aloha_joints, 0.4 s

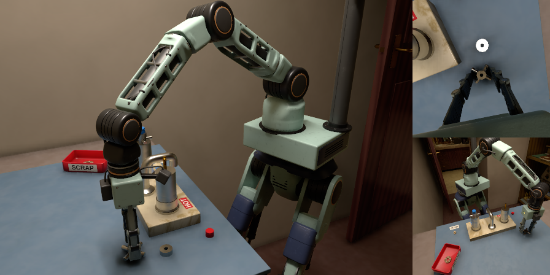R joints 8 52 15 74 -15 56 36, 634 12 46, -1 0 -100, 44 90 -1, 52. Torso joints 363. Base. Camera 992 601 581, -66 -65 -39, -70 71 0
[0.136, 0.913, 0.266, 1.293, -0.254, 0.982, 0.630, 0.37, 0.363, 0.000, 0.000, 0.000]

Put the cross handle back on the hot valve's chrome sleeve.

[0.133, 0.929, 0.259, 1.297, -0.255, 0.958, 0.630, 0.37, 0.364, 0.000, 0.000, 0.000]
